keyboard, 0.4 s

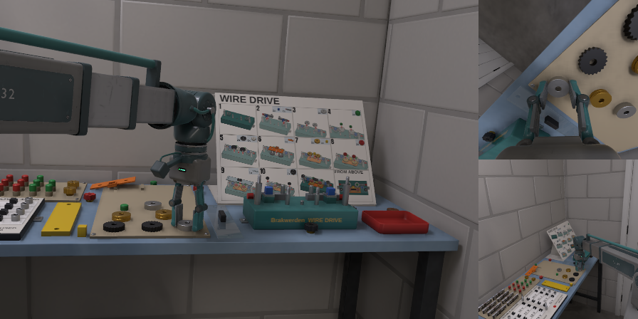R -85 314 953, 0 100 0, -87 0 48, 38. Base. Camera 331, 1 19 98, 100 -6 0

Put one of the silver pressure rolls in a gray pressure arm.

> d21 r63 w14 x6
